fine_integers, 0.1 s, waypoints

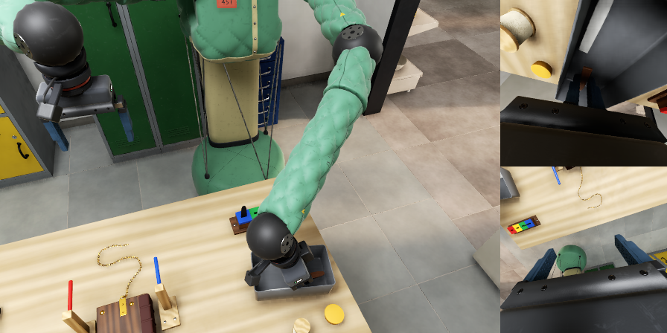R 786 -406 344, 0 0 -100, 0 -100 0, 110. L 1005 -27 39, 5 43 -90, -100 -5 -8, 14. Camera 1316 -226 798, -65 15 -74, 22 98 0
78579,-40560,34350,-31402,20,41,11000,100528,-2684,3891,-20145,18775,3705,1401

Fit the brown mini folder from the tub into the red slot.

78571,-40486,34391,-31414,8,13,11000,99465,-2639,10195,-18778,20116,3693,9
